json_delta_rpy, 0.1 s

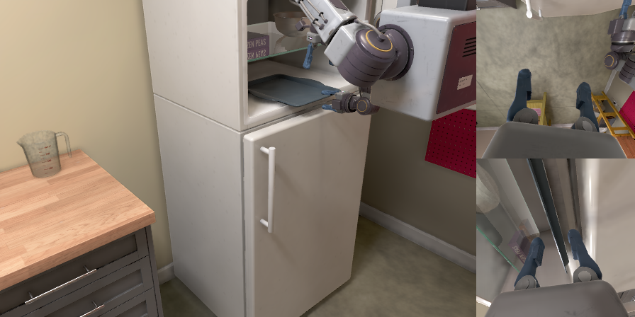R 520 -185 227, 99 8 -13, -13 -1 -99, 38. L 366 18 425, 1 -2 -100, -23 -97 1, 72. Base. Camera -512 918 738, 74 -50 -45, -57 -82 -2

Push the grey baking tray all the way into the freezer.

{"right": {"position": {"x": 4.8, "y": 0.3, "z": 5.8}, "rotation": {"roll": -0.1, "pitch": 0.8, "yaw": 0.0}}}
